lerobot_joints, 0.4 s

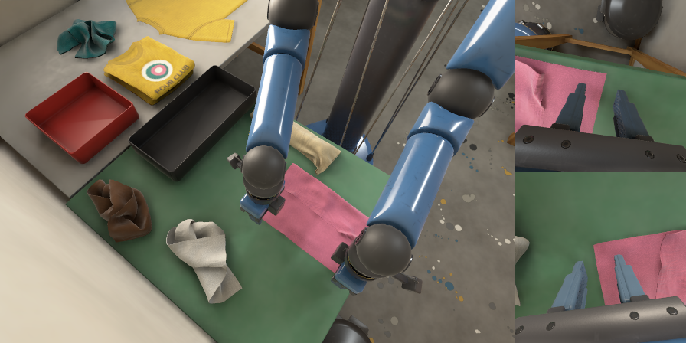R joints -27 33 49 1 -83 -64, 554 24 837, -2 0 -100, -100 0 2, 39. L joints 4 22 67 0 -90 -94, 560 250 837, -1 0 -100, 100 0 -1, 40. Torso joints 763. Base. Camera 763 158 1503, -38 -28 -88, -60 80 1
{"right_j1.pos": -26.5, "right_j2.pos": 32.6, "right_j3.pos": 49.5, "right_j4.pos": 0.6, "right_j5.pos": -83.2, "right_j6.pos": -63.8, "right_grip.pos": 42, "left_j1.pos": 3.9, "left_j2.pos": 21.5, "left_j3.pos": 67.5, "left_j4.pos": -0.3, "left_j5.pos": -89.8, "left_j6.pos": -93.7, "left_grip.pos": 42, "t1.pos": 763.0, "forward.pos": 0.0, "left.pos": 0.0, "turn_left.pos": 0.0}

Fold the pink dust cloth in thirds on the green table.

{"right_j1.pos": -26.3, "right_j2.pos": 33.2, "right_j3.pos": 46.7, "right_j4.pos": 0.6, "right_j5.pos": -81.0, "right_j6.pos": -64.1, "right_grip.pos": 42, "left_j1.pos": 4.0, "left_j2.pos": 21.9, "left_j3.pos": 65.3, "left_j4.pos": -0.3, "left_j5.pos": -87.9, "left_j6.pos": -93.8, "left_grip.pos": 42, "t1.pos": 762.9, "forward.pos": 0.1, "left.pos": 0.0, "turn_left.pos": 0.0}
